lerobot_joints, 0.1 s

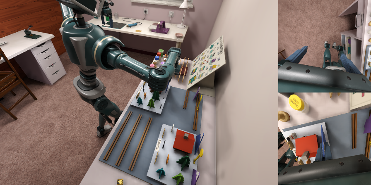R joints 77 88 -82 113 -92 86 0, 359 -426 990, -1 0 -100, 43 -90 0, 3. L joints -18 129 42 119 131 -86 49, 338 244 1201, 0 0 -100, 0 -100 0, 110. Torso joints 450. Base. Camera -295 -812 1601, 49 51 -71, 73 -69 0
{"right_j1.pos": 77.0, "right_j2.pos": 87.7, "right_j3.pos": -81.7, "right_j4.pos": 113.4, "right_j5.pos": -92.1, "right_j6.pos": 86.3, "right_j7.pos": 0.4, "right_grip.pos": 3, "left_j1.pos": -18.4, "left_j2.pos": 129.4, "left_j3.pos": 42.3, "left_j4.pos": 119.4, "left_j5.pos": 130.8, "left_j6.pos": -86.0, "left_j7.pos": 49.0, "left_grip.pos": 100, "t1.pos": 449.7, "forward.pos": 0.0, "left.pos": 0.0, "turn_left.pos": 0.0}

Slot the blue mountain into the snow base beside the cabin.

{"right_j1.pos": 76.8, "right_j2.pos": 87.7, "right_j3.pos": -81.8, "right_j4.pos": 113.9, "right_j5.pos": -92.5, "right_j6.pos": 85.5, "right_j7.pos": 0.8, "right_grip.pos": 0, "left_j1.pos": -18.4, "left_j2.pos": 129.4, "left_j3.pos": 42.3, "left_j4.pos": 119.4, "left_j5.pos": 130.8, "left_j6.pos": -86.0, "left_j7.pos": 49.0, "left_grip.pos": 100, "t1.pos": 449.7, "forward.pos": 0.0, "left.pos": 0.0, "turn_left.pos": 0.0}
